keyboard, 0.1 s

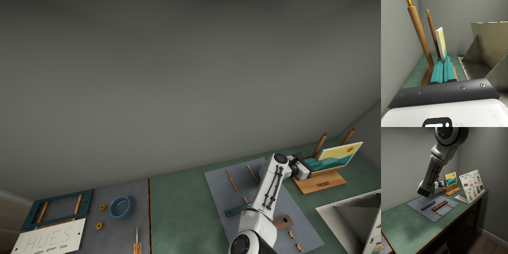R 547 555 307, 98 0 21, 20 -26 -94, 5. Base. Camera 720, 0 73 68, 100 0 0

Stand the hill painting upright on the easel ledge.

> f1 w2 x5
